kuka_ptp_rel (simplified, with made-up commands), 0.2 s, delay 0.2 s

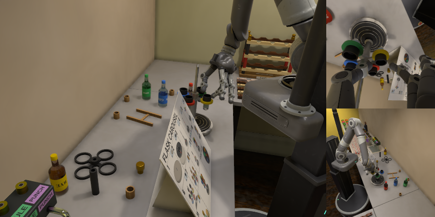R joints -46 28 -48 138 48 65 100, 383 139 205, -11 47 -88, -99 -15 5, 46, tips 0 -35 175, 30 108 169, 0 35 178, -30 106 171. Torso joints 839. Base. Camera -480 758 660, 80 -37 -47, -40 -91 3

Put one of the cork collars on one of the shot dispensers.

PTP_REL {A1 0.69, A2 2.36, A3 -0.12, A4 -5.86, A5 -2.44, A6 2.44, A7 3.36}
GRIP(50.0)
SET_ring({ring_x 0.0, ring_y 1.5, ring_z -1.2})
